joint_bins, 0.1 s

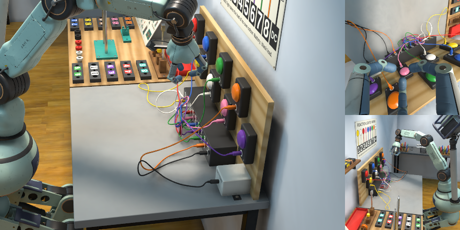R joints 33 21 61 29 91 -75, 512 -189 319, 16 34 -93, 72 61 35, 30, tips 0 -23 132, 20 12 133, -20 12 133. Torso joints 104. Base. Camera 202 -1495 988, 18 84 -52, 98 -19 4

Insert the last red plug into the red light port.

133 141 106 128 142 122 54 128 128 128 128 128 128 128 128 128 128 128 128 128
